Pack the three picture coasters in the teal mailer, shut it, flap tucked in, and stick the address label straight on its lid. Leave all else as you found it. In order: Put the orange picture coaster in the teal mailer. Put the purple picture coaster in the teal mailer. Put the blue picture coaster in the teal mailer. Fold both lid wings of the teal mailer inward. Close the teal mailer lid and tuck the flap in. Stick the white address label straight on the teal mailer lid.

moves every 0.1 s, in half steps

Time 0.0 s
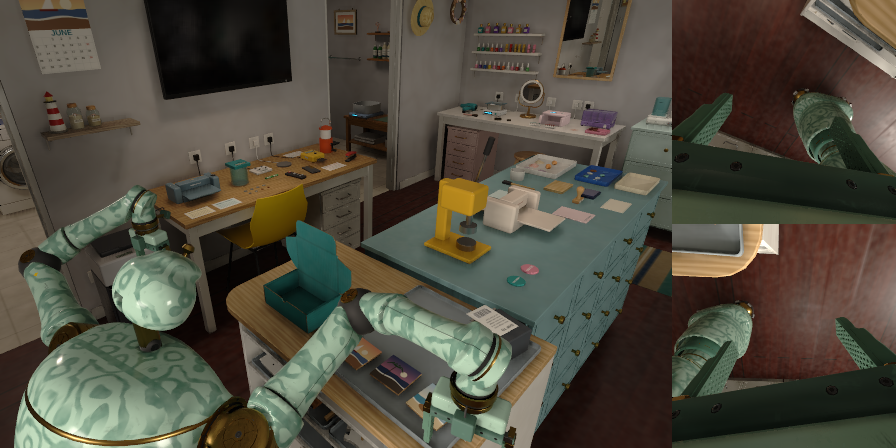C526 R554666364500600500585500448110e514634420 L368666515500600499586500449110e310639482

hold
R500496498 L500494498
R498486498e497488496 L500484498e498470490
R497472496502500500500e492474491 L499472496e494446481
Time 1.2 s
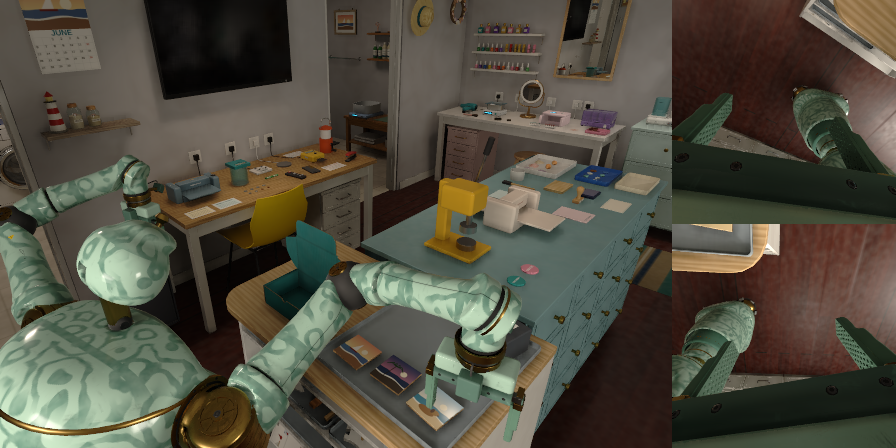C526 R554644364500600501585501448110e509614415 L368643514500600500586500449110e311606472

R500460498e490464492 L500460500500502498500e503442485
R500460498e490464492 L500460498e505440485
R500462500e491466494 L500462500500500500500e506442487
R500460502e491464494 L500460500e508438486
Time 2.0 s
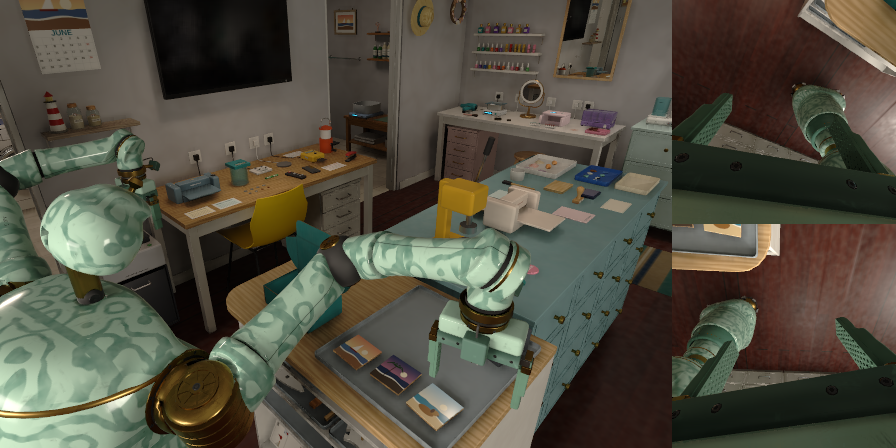C526 R554627364500600501585500448110e505599411 L368626515500600499586500449110e314578466

R500490500498500500500e498492498 L500492500500500500500e512462490
L500498500
hold
R500496500
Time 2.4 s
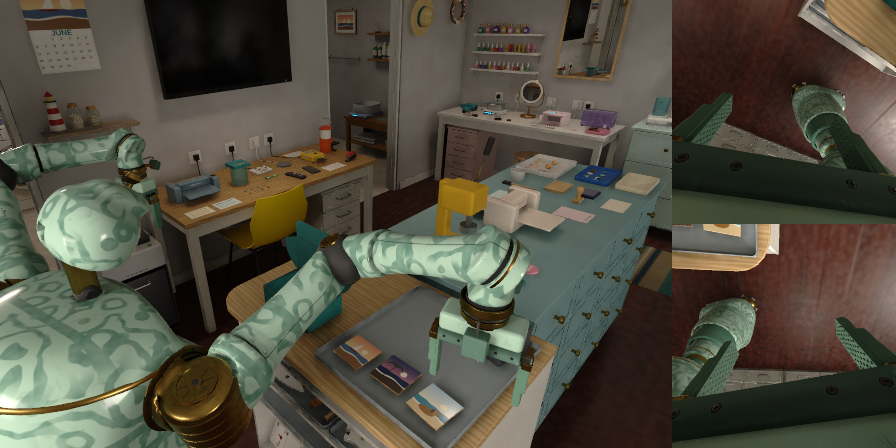C526 R554627364500600500585500448110e505598411 L368626515500600499586500449110e316573464

hold
hold
B502503497
B506509492
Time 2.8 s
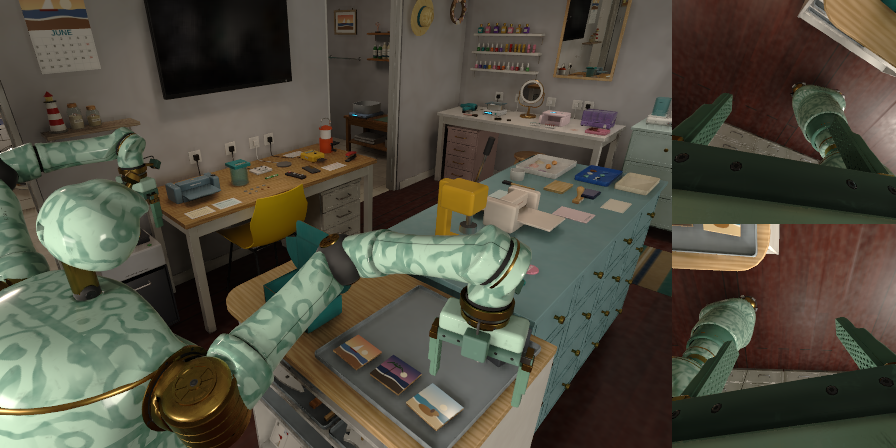C526 R554627364500600500585500448110e505598411 L369626516500600500586500449110e316573465

B510516486
B515522480
B519528474
B523533470
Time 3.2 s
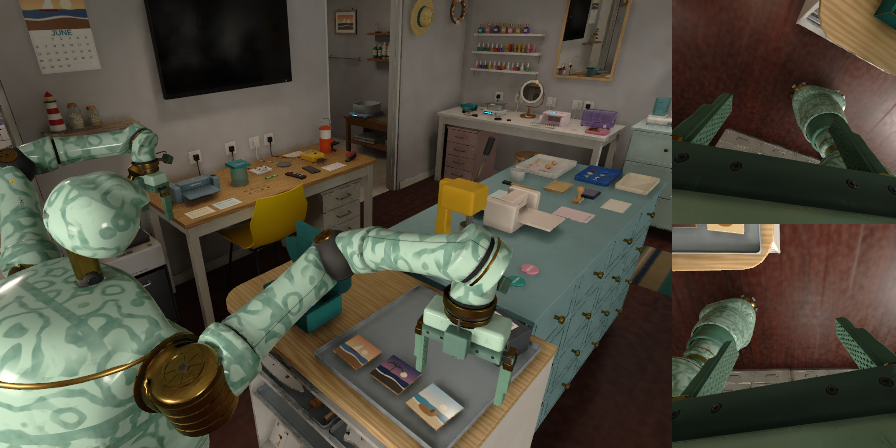C526 R547627365500600500581500442110e502598415 L373626529500600500582500443110e317573480

B525536466
B526538465
B527539464
B527538465
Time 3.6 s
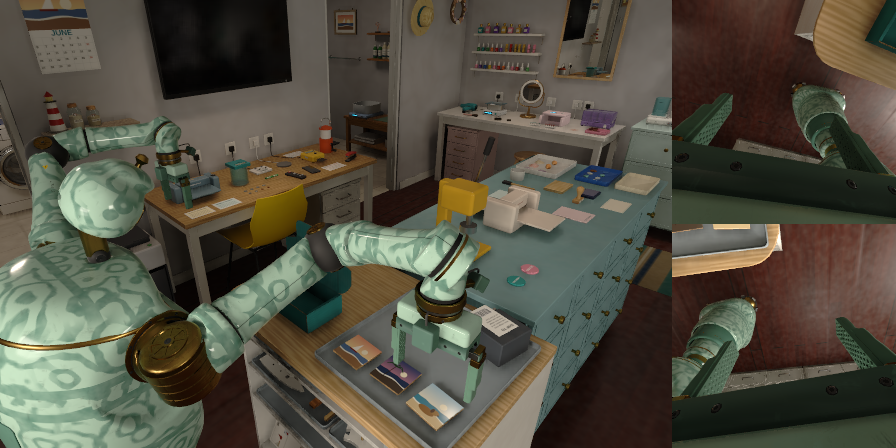C526 R539627368500600500576500435110e499598422 L381626547500600499576500435110e321573506

B525536467
B522532471
B518527475
B514521481
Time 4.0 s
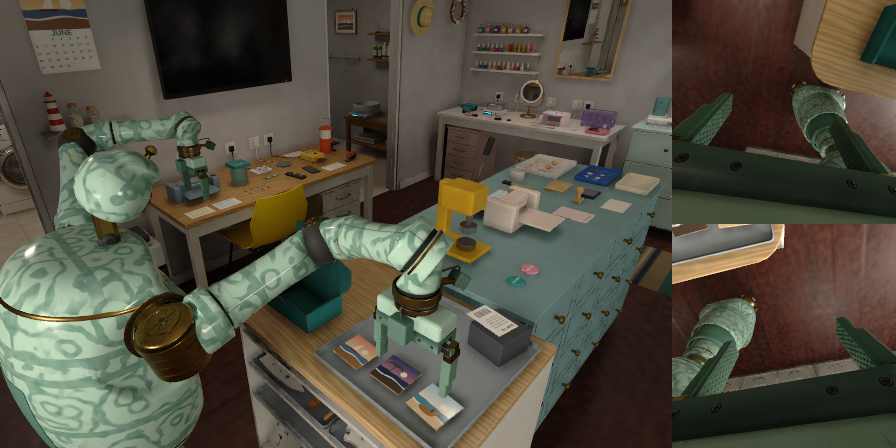C526 R531627371500600500569500428110e496598429 L390626564500600499570500429110e327573528

B510514487
B505507493
hold
hold
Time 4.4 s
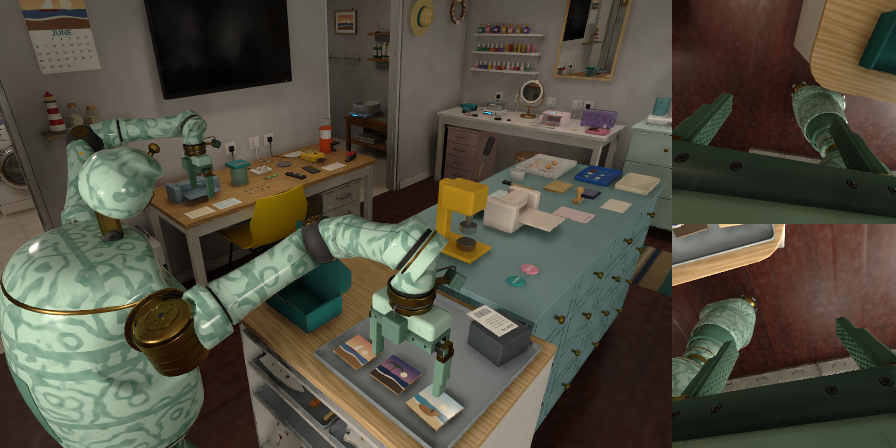C526 R530627372500600500568500426110e496598430 L394626568500600499568500427110e329573534

hold
hold
hold
hold
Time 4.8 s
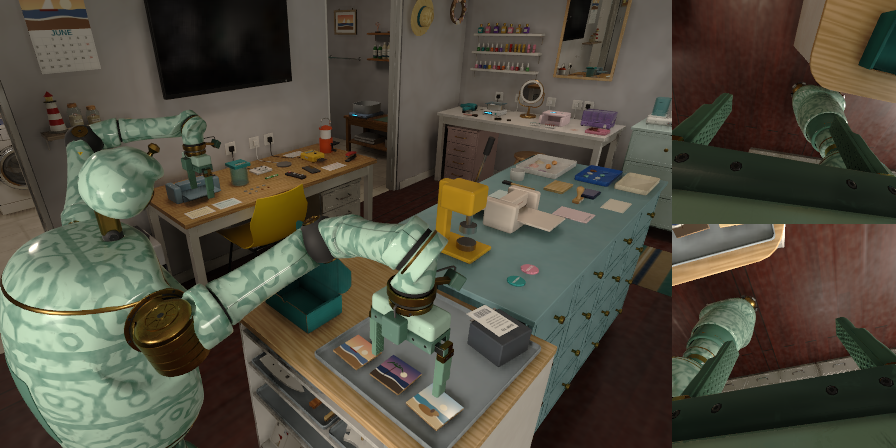C526 R530627372500600500568500426110e496598430 L393626568500600499568500427110e329573534

hold
hold
L500500500500500498500
L500498498497502494500
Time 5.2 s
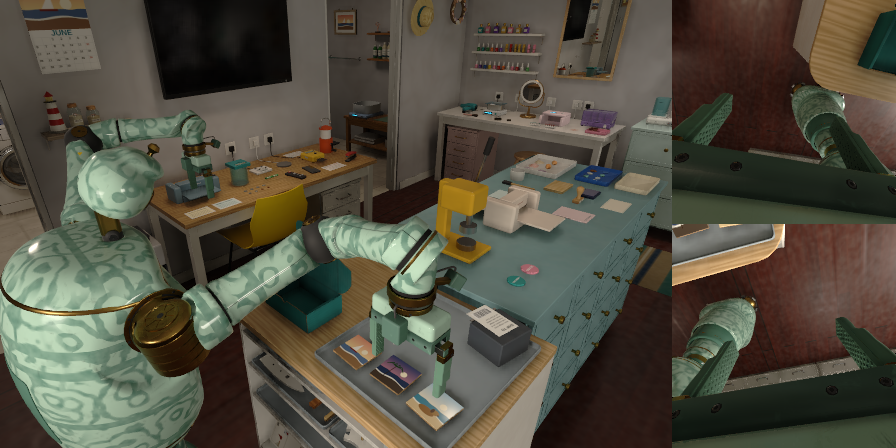C526 R530627372500600500568500426110e496598430 L394626568501600499568499427110e329573534

L499496496494506491500e487504498
L499496496493508485500e483504495
L501496494490508479500
L505492493489510474500e471514497
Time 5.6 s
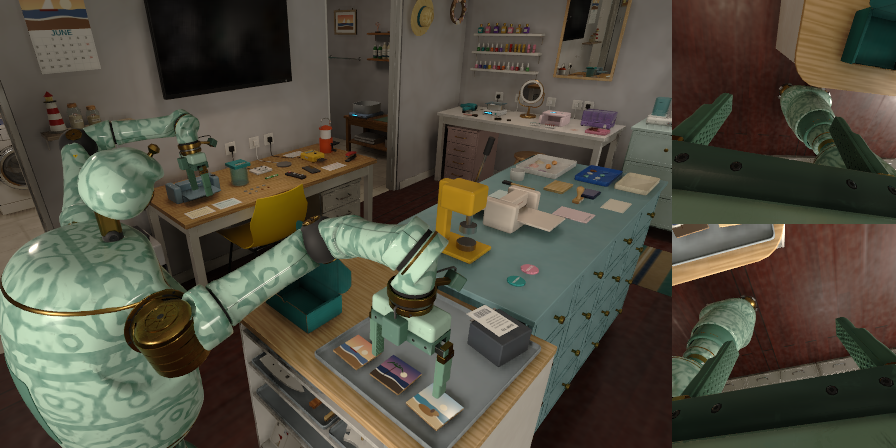C526 R530627371500600500568500426110e496598430 L394625567511599494564488424110e325575534

L507488493488514470500e466512494
L510484490489516463500e462520495
L513480492490516455500e459528495
L517474495491516449500e457534496
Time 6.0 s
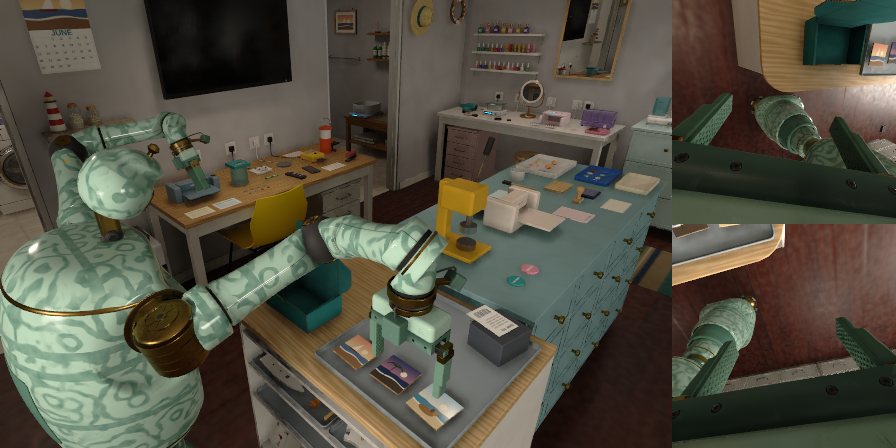C526 R530627372500600500568500426110e496598430 L396621566541589482545463419110e317580533

L520464496492514443500e455538496
L522456498495512436500e455544496
L523446504497512429500e459552499
L524436510499508425500e464560502
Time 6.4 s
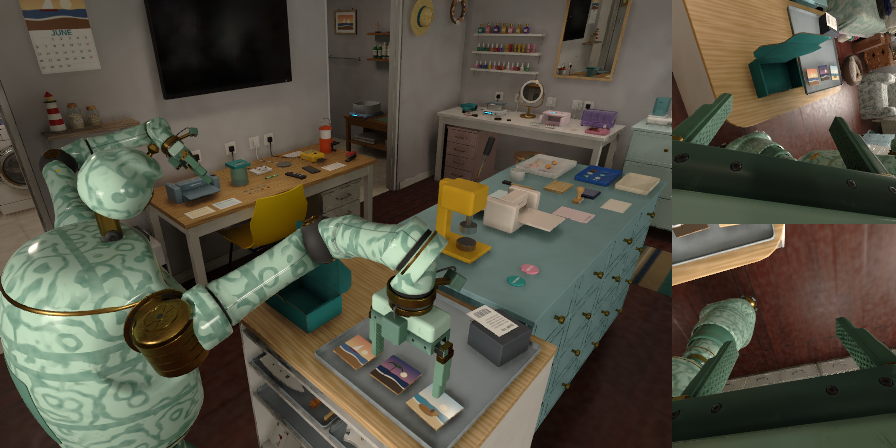C526 R529627371500600500568500426110e496598430 L401611567577558474514445418110e307589532

L522428518500502423500e468564504
L515422528500496421500e472570505
L509418539500490419500e481576509
L505420550500484419500e492578514
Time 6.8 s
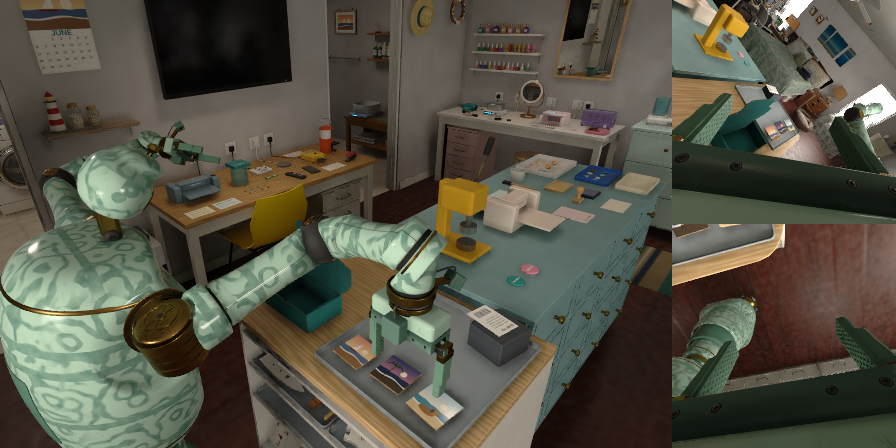C526 R529627372500600500568500426110e496598430 L403594574598505479485447417110e302604534

L502426558496478423500e503580518
L504434568489472429500
L509446574484470436500e527576526
L518464576478468445500e537568526
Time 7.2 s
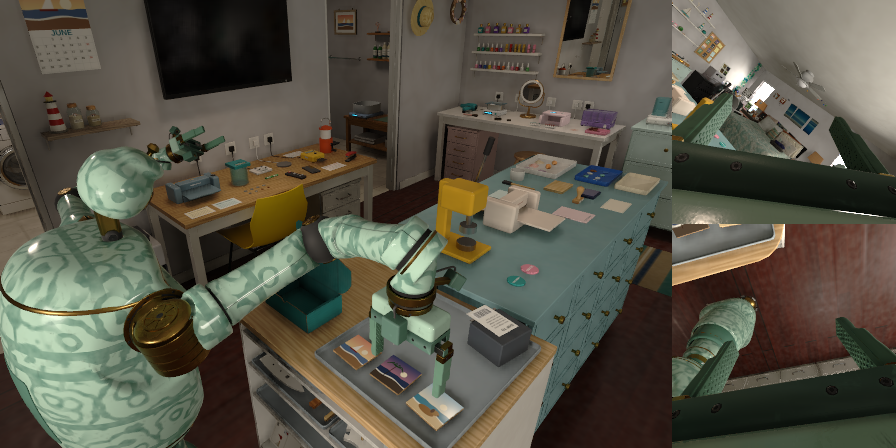C526 R529627372500600500568500426110e496598430 L404581589590456501476450417110e305620538

L534478573474470456500e550558530
L552492566468476467500e563550533
L572498552461486477500e573544534
L589502533457498485500e579536531
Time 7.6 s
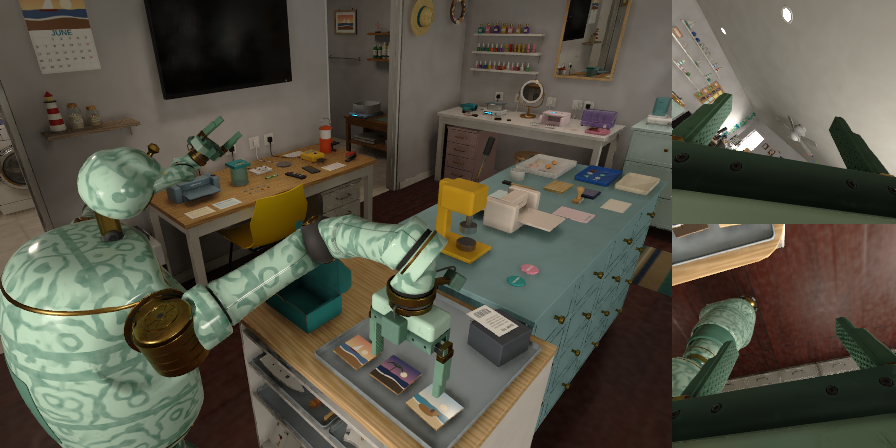C526 R530627372500600500568500426110e496598430 L417581603576441526475435428110e318632545

L605500509454508490500e589530529
L621496484455518496500e596524525
L636496455460528505500e599512521
L650502428475532521500
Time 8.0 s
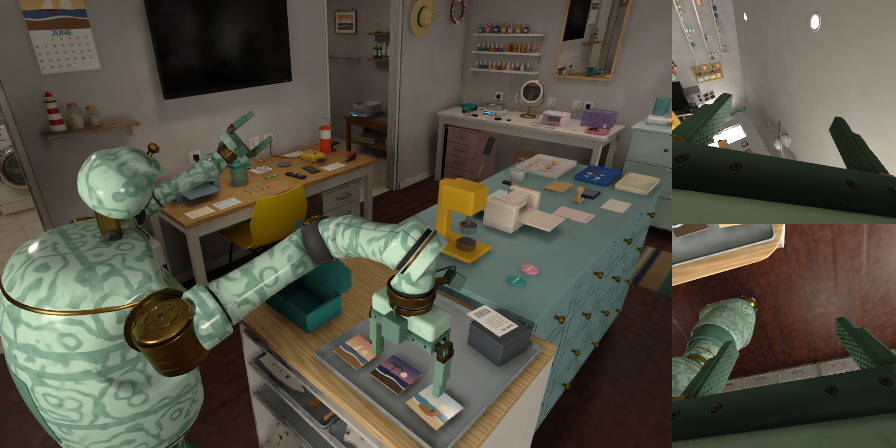C526 R530627372500600500568500426110e495598430 L445581597582451531466417456110e339636551

L656524407502528544500e592478514
L636556408534518567500e571466510
L601586427563510578500e546456506
L563600452579508577500e527452505
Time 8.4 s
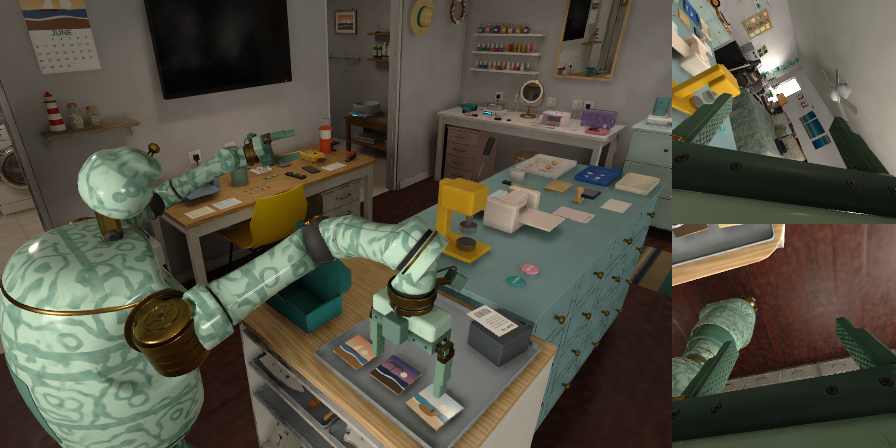C526 R530627372500600500568500426110e496598430 L472595580599491511501425434110e355629553

L533604468585514574500e517452503
L513602479584520572500e516452501
L496592487579526567500e514450499
L478582492572532562500e516458499
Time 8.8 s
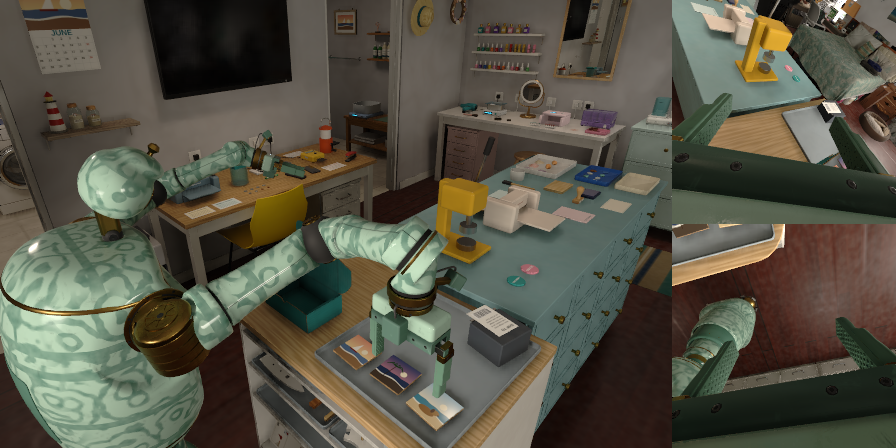C526 R530627372500600500568500426110e496598430 L474614576594533503512474404110e358619553

L465570498568534559500e512460498
L458560504561536554500e514458498
L453548509554538551500e509458494
L449538511547538548500e511460494
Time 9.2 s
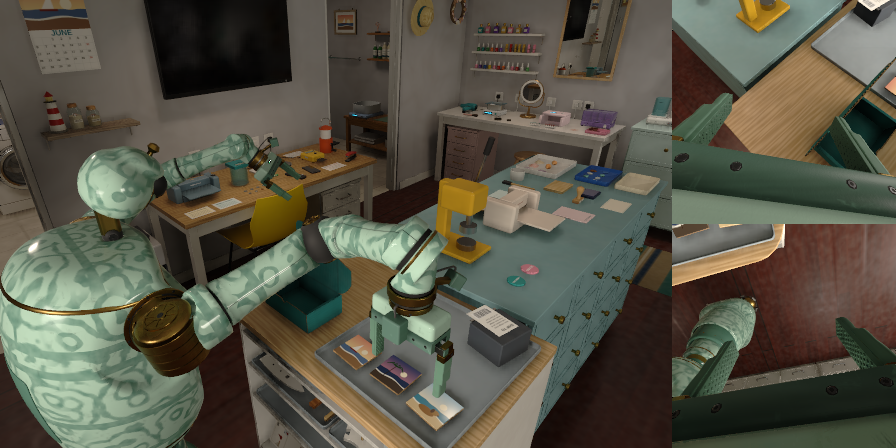C526 R530627372500600500568500426110e496598430 L464628576571570502480524405110e360611553

L448528514542536543500e507464495
L450522515535534538500e505472495
L452514515529530535500e505474495
L456510514524528530500e504478497
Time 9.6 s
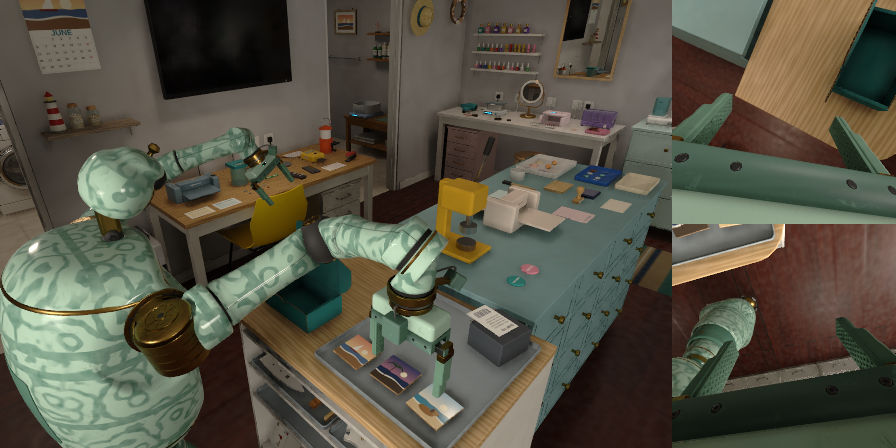C526 R530627372500600500568500426110e496598430 L454633579550586506448536422110e361604552

L461506511519524525500e503482495
Re498500500 L467502510514518522500e501484496
L475500509511514516500e501486496
L483500505508510511500
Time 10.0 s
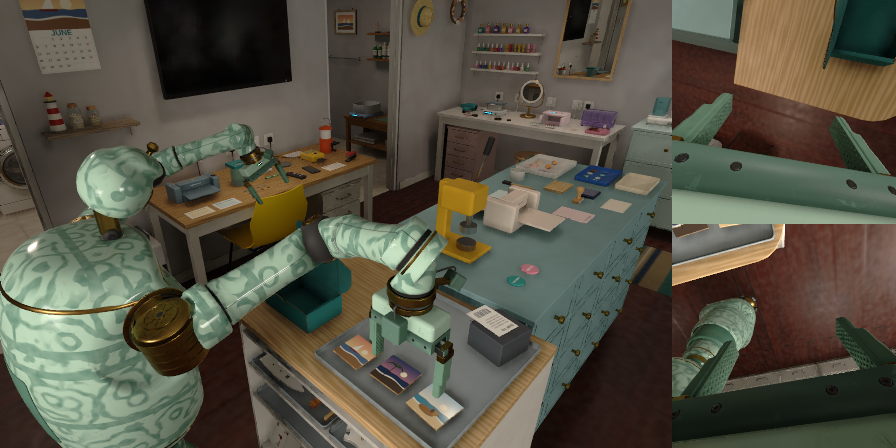C526 R530627372500600500568500426110e495598430 L447634581539592509433535434110e361601551

L490498502505506505500
L496498501
hold
hold
hold
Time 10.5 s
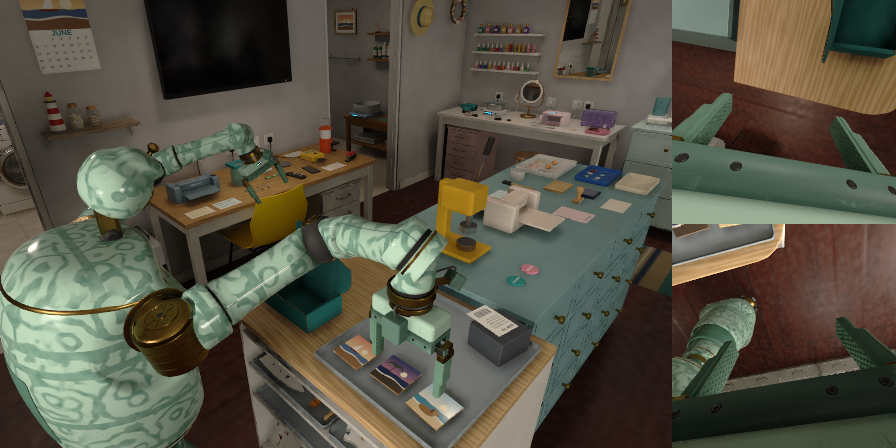C526 R530627372500600500568500426110e495597430 L446634582538592509432535436110e361601551

hold
R500496498498498498500
R503492495496494499500
R505488495493490497500
R507482493489484496500e501510504
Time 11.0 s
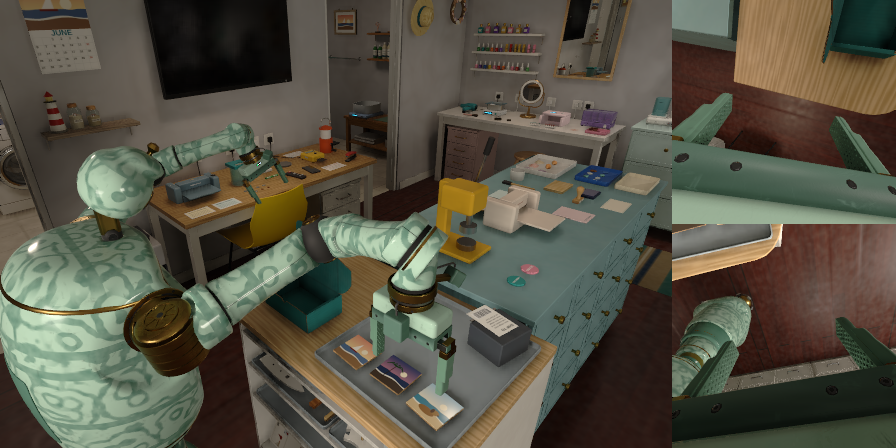C526 R530625371501600497571497429110e495598430 L446634582538592509432535436110e361601551

R509476492487480494500e503510504
R513470492483476495500e502510502
R514462489479470494500e500506502
R517456491475466494500e499512506
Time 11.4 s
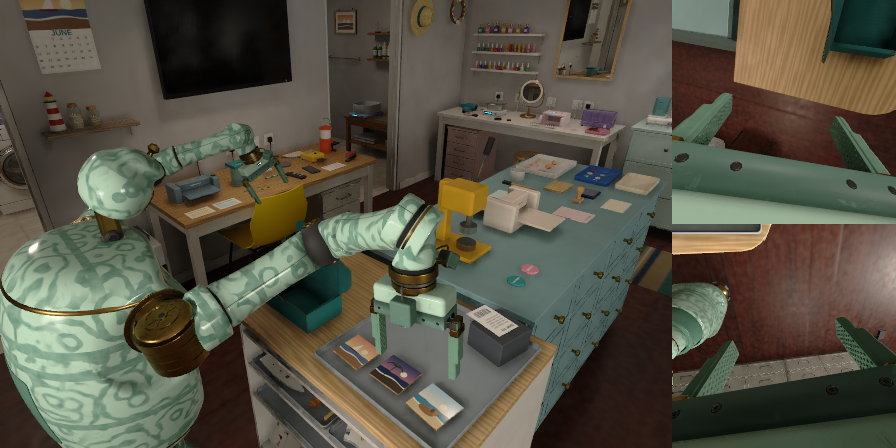C526 R533619369507599484582486445110e496600431 L446634582538592509432535436110e361601551

R517450495471462495500e499512506
R520446496467460498500e497514509
R520438500464456500500e497516509
R521432506458452504500e499522508
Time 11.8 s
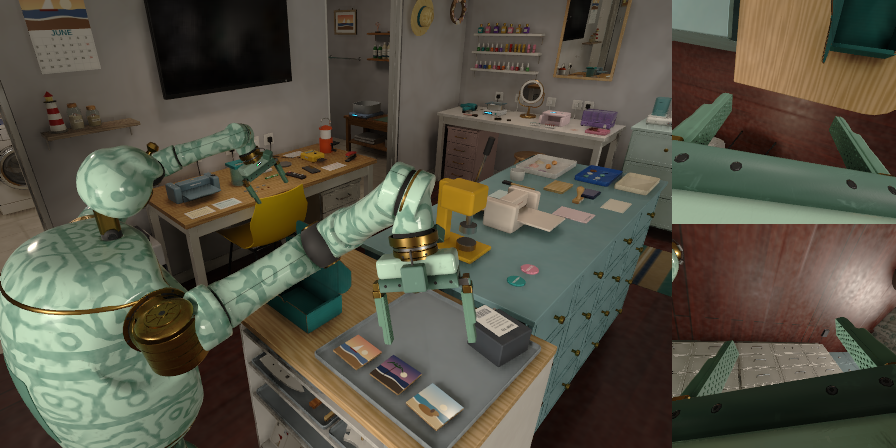C526 R537607368516592464594475478110e495602433 L446634582538592509432535436110e361600551

R523426514452448505500e498522511
R523420524447446510500e498526511
R523414537440444515500e498526511
R523414547434444520500e494532513
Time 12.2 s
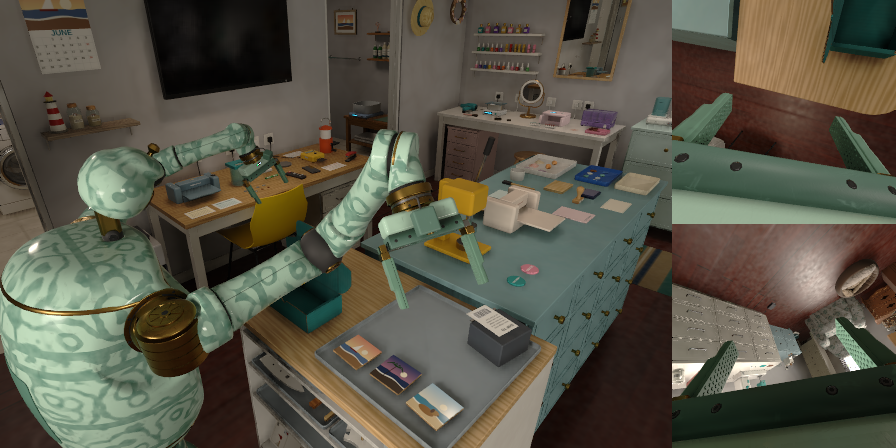C526 R543589374529574440595484526110e495607435 L446634582538592509432535436110e361601551

R521412561429444523500e493530516
R518412578424446528500e494532513
R515416597417450535500e497536509
R514422613409454539500e494538511
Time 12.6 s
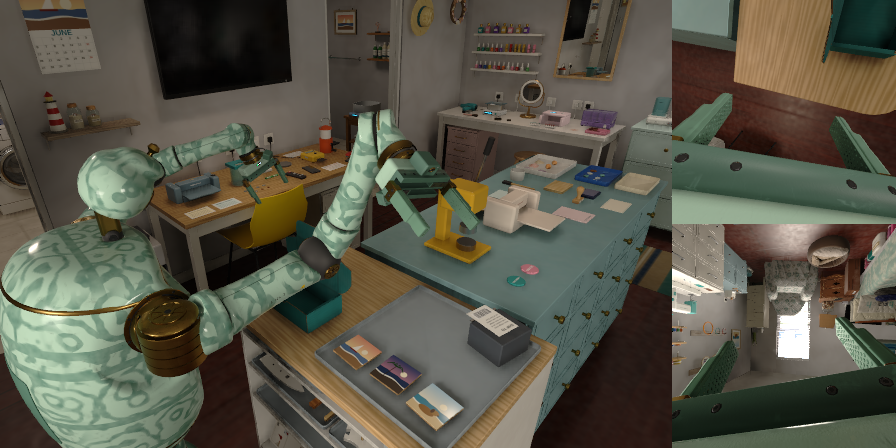C526 R547570391545542421575530559110e493613438 L446634582538592509432535436110e361601551

R511430630402458544500e490540514
R506442647399464547500e488542512
R499458655396472543500e493544507
R490470636406486529500e505544493
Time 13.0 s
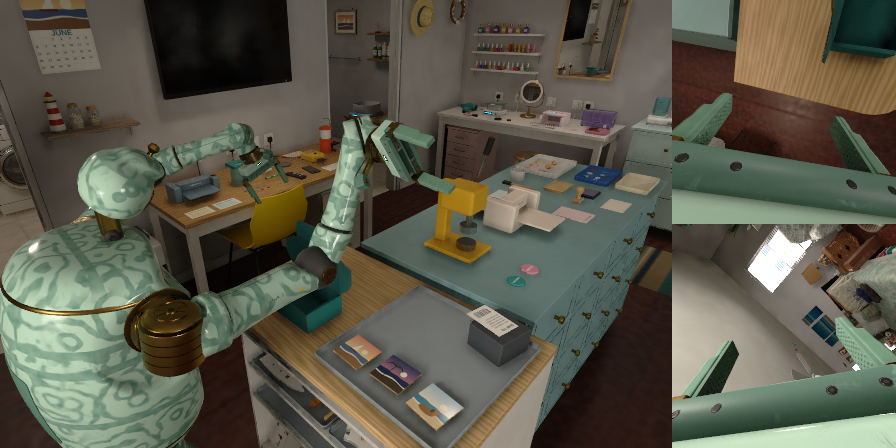C526 R548557422560498420541587529110e491621440 L446634582538592509432535436110e361601551

R481474585433504498500e525538469
R474472513470512457500e549526436
R469472463495510428500e563518409
R466480445503504416500e562510395
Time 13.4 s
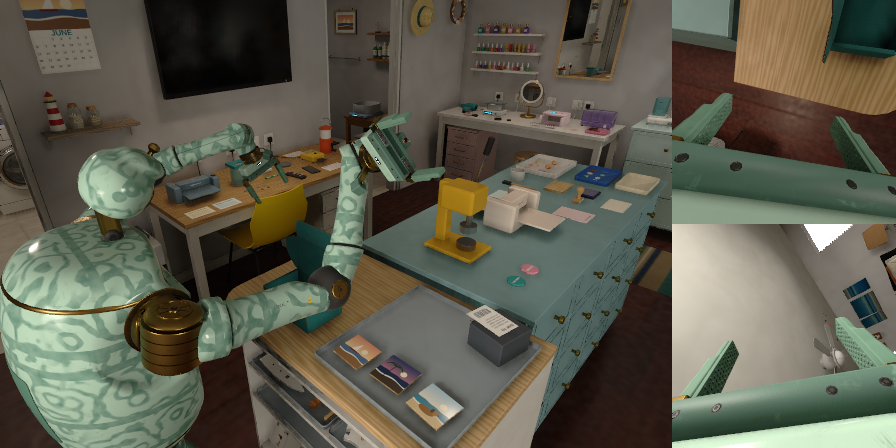C526 R543552430549461422562579499110e500627428 L446634582538592509432535436110e361601551

R469492451499498415500e555506388
R476506460491492416500e546504382
R485522464484484422500e536502376
R494534465477476429500e526500373
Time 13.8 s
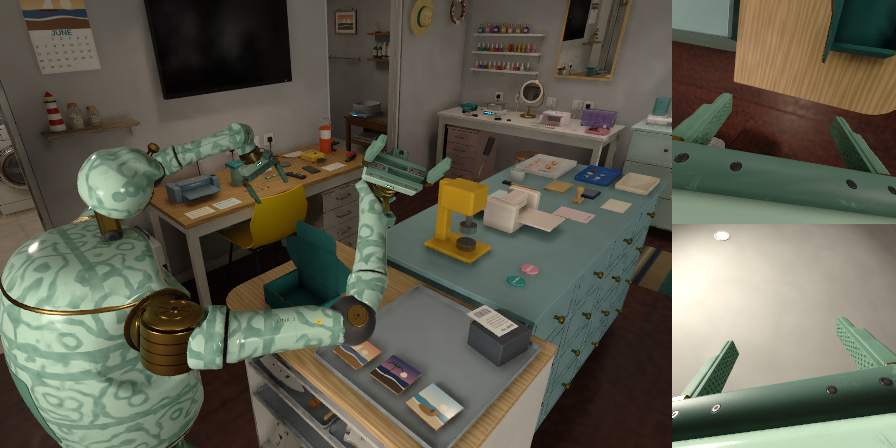C526 R538553422522434428596529502110e510629403 L446634582538592509432535436110e361601551

R501530471471462438500e515488371
R511508492465446453500e508464385
R518480519465434476500e500446411
R526472540465428496500e493446428
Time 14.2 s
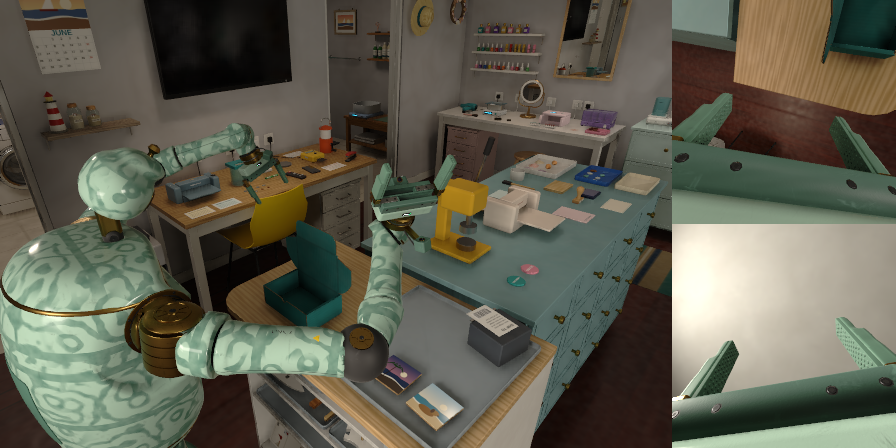C526 R540556421519413454593500537110e512622379 L446634581538592509432535436110e361601551

R534482551468426512500e488448435
R541504549472426523500e487456441
R549530546476428535500e482460436 L498500498500500502500
R546550551475428541500e478468435 Le500496498
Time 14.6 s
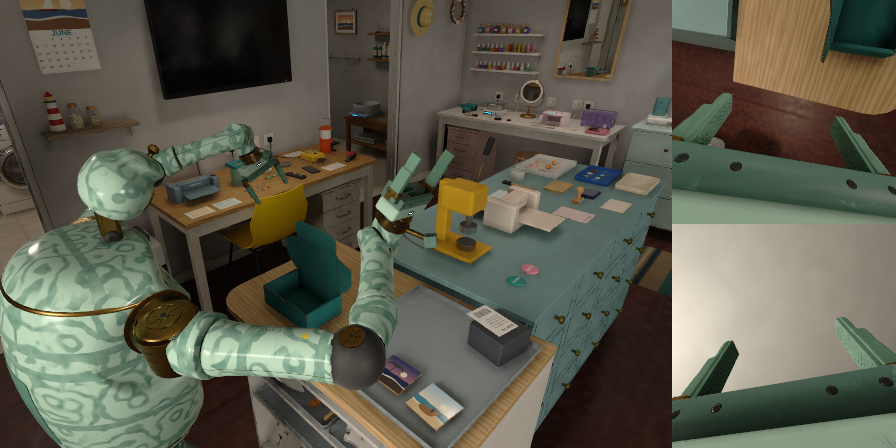C526 R548556430544411487564520574110e509613366 L446634582538592509432534436110e361601551

R518540564467436532500
R478514581457454508500e486482466 Le500502498
R448486597448468483500e492480487
R433478602443478468500e495484495
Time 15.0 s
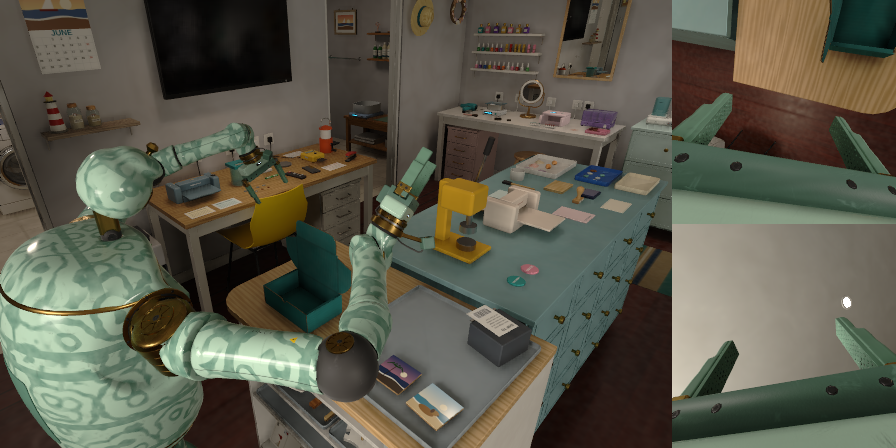C526 R549562445554421530526550583110e506608358 L446633581537592509431534436110e361600551

R428486594440482462500e496484499
R428500586440486462500e495484495 L500498498
R433516579441488464500e495484497
R442530571441490464500e495484497
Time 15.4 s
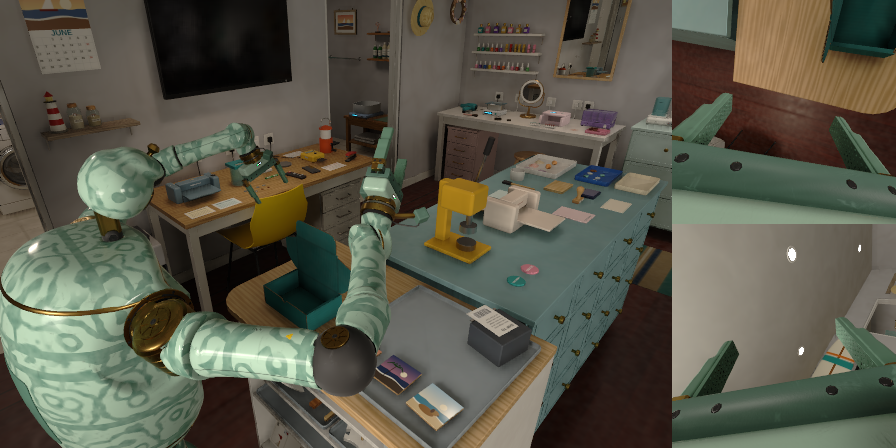C526 R533563467526435571535575556110e505605357 L446634582537592509431534436110e362601551

R452542561441494466500
R462548549443496468500
R470554538444498470500
R481558528444502471500
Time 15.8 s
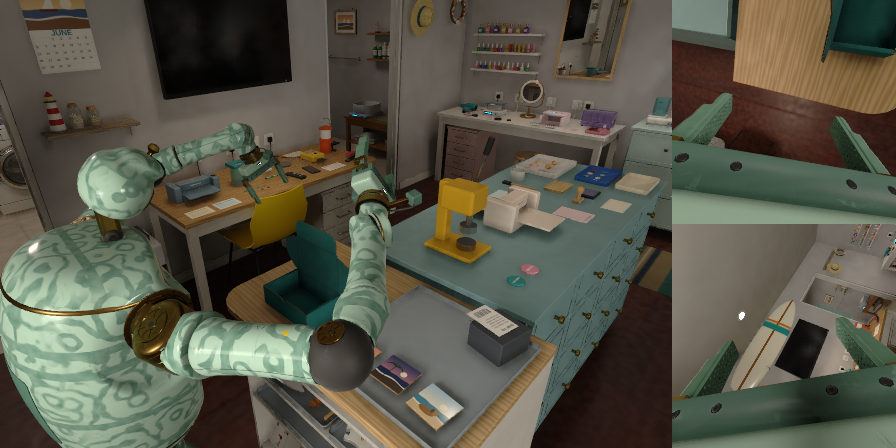C526 R526574478512466593552582523110e504602356 L446634582537592509431534436110e362601551

R491562518446504473500
R499560508449506475500
R508558499451508478500e496486499
R514554489454510480500e498494498
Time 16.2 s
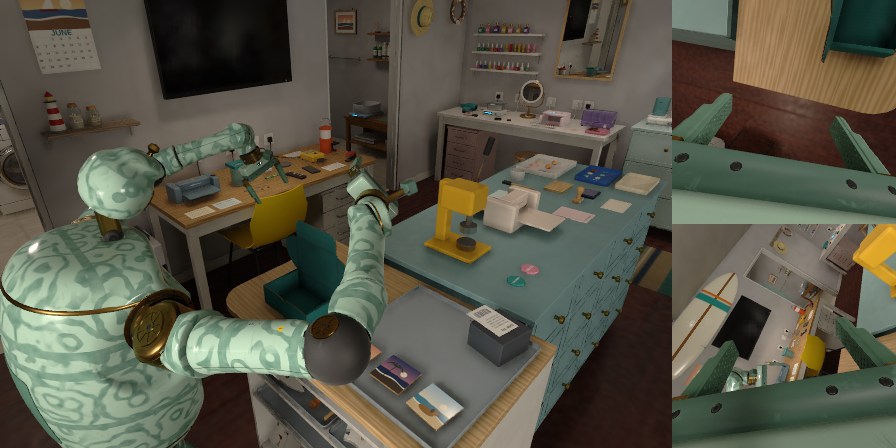C526 R526587480514502599567573490110e503599356 L446634582537592509431534436110e362601551

R521552480454512480500
R526548475456512480500
R529542470460514481500
R530534466462514482500
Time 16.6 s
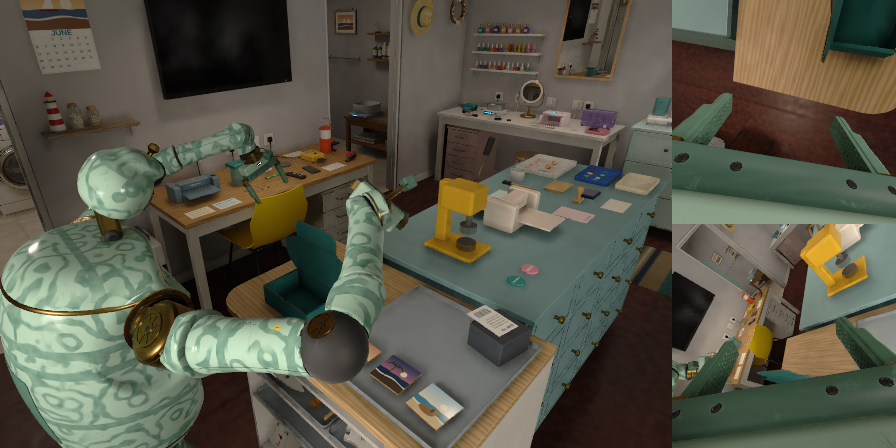C526 R532598475525530592575554462110e502597355 L446634582537592509431534436110e362601551

R530530462465514484500
R531526460467514486500
R529520460471516487500
R527516461473514487500
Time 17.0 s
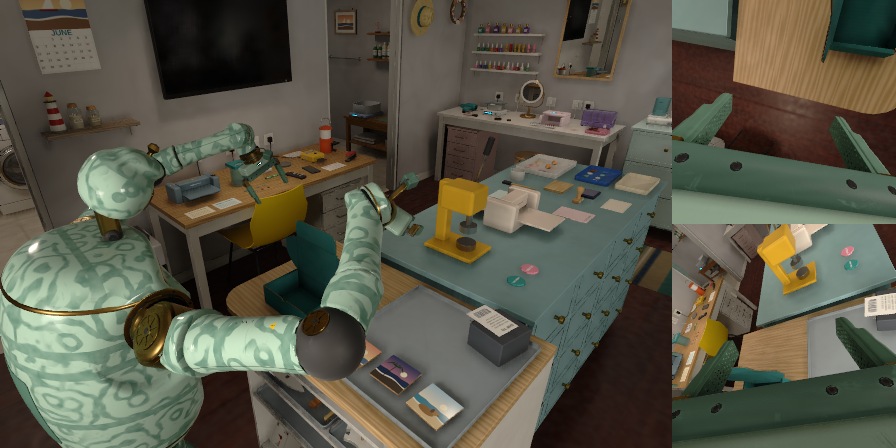C526 R538604467537546581575536445110e501595354 L446634582537592509431534436110e362601551

R525510461476514488500
R526506463476514490500e500498502
R522504466480512489500
R519504470482510491500
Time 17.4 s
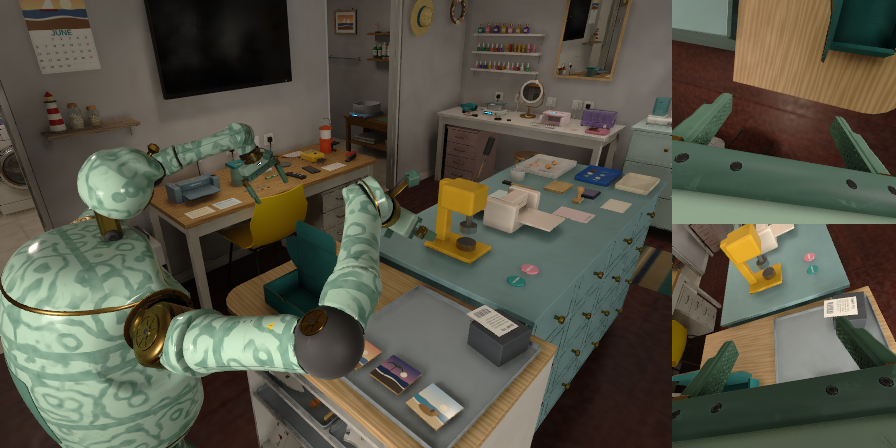C526 R544606459549556567571518432110e501595354 L446634582537592509431534436110e362601551

R515500473484510493500
R514498475487508494500
R511500480491506496500
R507500484493506495500
